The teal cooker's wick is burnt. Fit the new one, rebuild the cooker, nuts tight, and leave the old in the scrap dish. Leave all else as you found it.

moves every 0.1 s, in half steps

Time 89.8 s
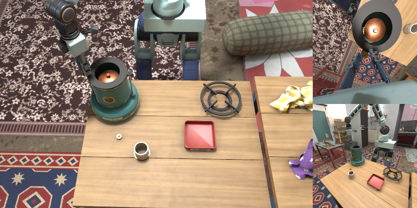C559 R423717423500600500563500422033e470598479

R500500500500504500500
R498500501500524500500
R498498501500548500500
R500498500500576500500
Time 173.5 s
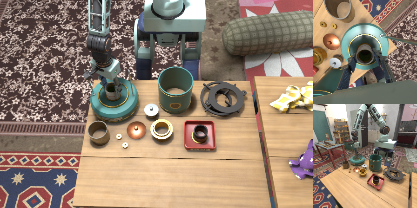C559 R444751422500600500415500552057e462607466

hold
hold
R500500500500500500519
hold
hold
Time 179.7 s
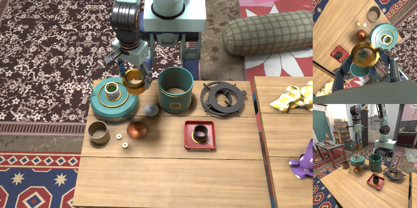C559 R472703402500600500415500552093e490592478

R419472558
R419490560
R417510560
R427536552
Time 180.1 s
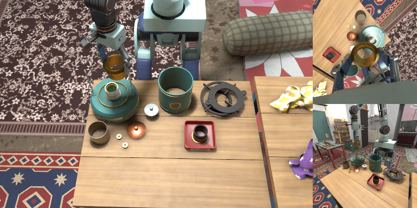C559 R454701415500600500415500552093e490590485

R442562541
R460584529e453516482
R480598516500500500500
R493596504
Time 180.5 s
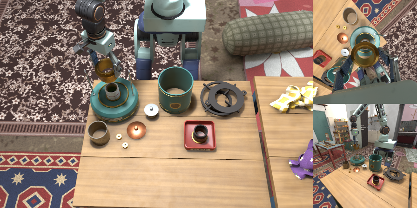C559 R445715422500600500415500552093e480593481

R500586498
R500568498
R500546500
R500526500
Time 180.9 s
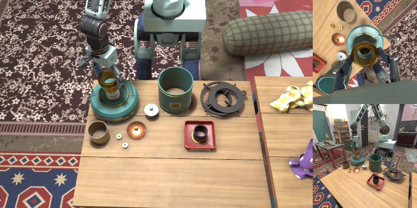C559 R445734422500600500415500552093e473598474

R502510500
hold
R500498500
hold
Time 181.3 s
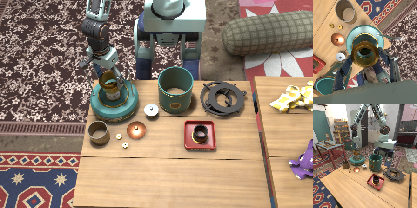C559 R445735422500600500415500552093e472599473

hold
hold
R500502500
R499504498
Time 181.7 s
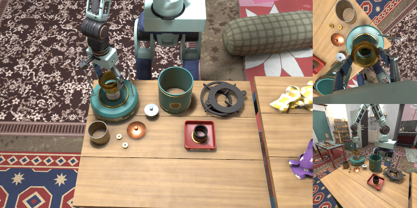C559 R445735422500600500415500552093e472599473

R497506497
R499508498
R500510498
R500512500
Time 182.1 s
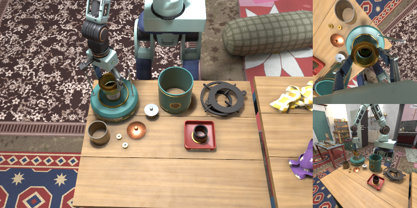C559 R444738422500600500415500552093e471600471

R500512500
R500510500
R500508500
R500510502
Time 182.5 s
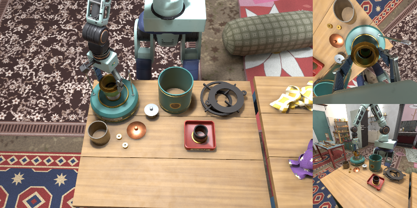C559 R444740422500600500415500552093e470601470

R500510502
R500510500
R500510500
R500510500
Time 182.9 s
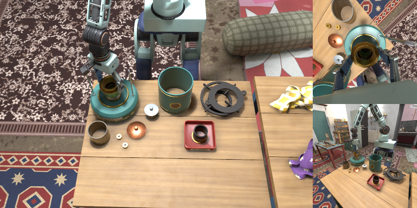C559 R444743422500600500415500552093e469602469

R500510500
R500510500
R500510500
R500510500
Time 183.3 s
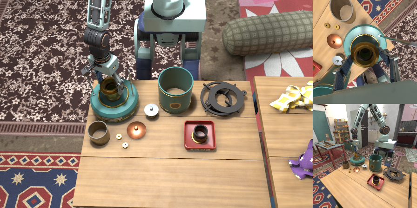C559 R444745422500600500415500552093e468603467

R500510500
R500510500
R500510500
R500510500
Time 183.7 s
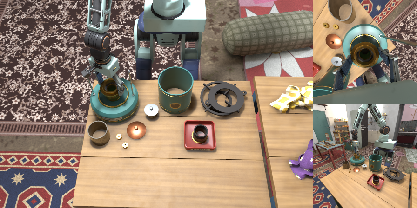C559 R444747422500600500415500553093e467604466

R500510500
R500510500
R500510500
R500510500
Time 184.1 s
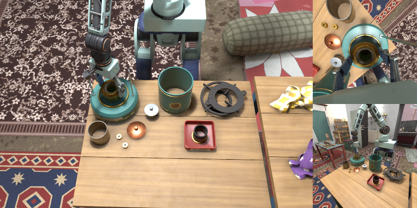C559 R444750422500600500415500553093e466606464

R500510500
R500510500
R500510500
R500508500
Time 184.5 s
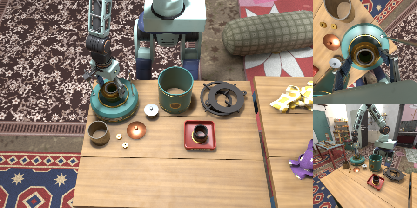C559 R444752422500600500415500552093e465607463

R500500500
hold
hold
hold
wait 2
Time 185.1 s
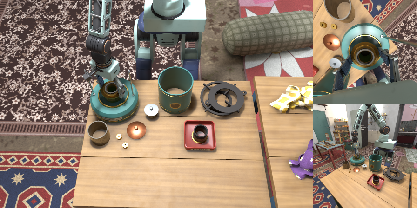C559 R444752422500600500415500552093e465607463

R500500500500500500519
hold
hold
hold
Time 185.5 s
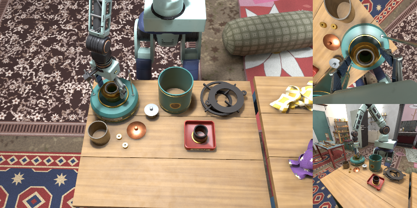C559 R444752422500600500415500552111e465607463

hold
hold
R500498500
R500484500
R500466500
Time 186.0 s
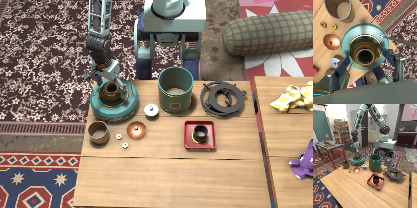C559 R444751422500600500415500553112e466606464

R504440499
R509416498500500500490
R520406495
R532402489500500500480
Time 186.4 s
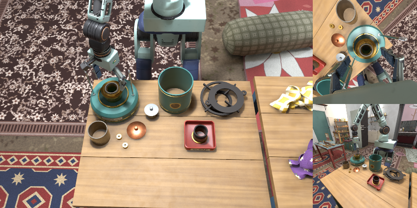C559 R446734421500600499415500553106e474598473

R545408484
R556412481502500499488
R567422478502500499500
R577432474500500498487
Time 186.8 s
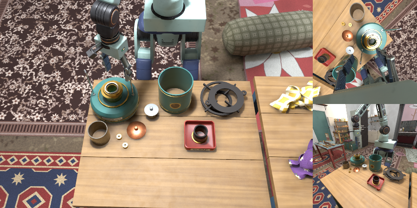C559 R458714417500600500415500553082e487591481

R583450471
R588472470500500500488
R581506471
R570538476500500498488
